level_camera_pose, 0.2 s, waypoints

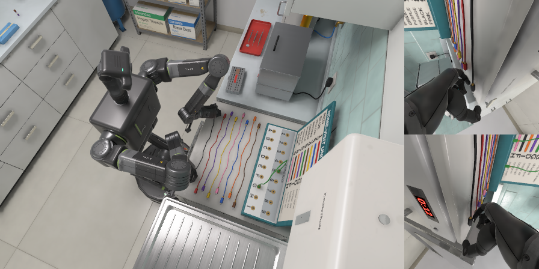R -175 1207 318, -31 57 -76, 95 9 -31, 38, tips 15 10 116, 15 82 115, 6 44 75, -10 40 66, -21 39 60. L -24 1207 741, 18 57 80, -95 -9 28, 39, tips 16 -9 118, 15 -83 116, 5 -43 74, -9 -40 66, -21 -39 59. Base. Camera 1222, -6 90 43, 100 7 0
R456802329469557424595509469038t500500500i500500500m500500500r500500500l500500500 L494802435518557580405491528039t500500500i500500500m500500500r500500500l500500500 B500500500

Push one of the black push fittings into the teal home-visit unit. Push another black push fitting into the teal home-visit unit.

R457802328465557425593511465032t500504492i500496492 L495802436514558581404489524033t500496492i501504493m501500500r499500500l499500500
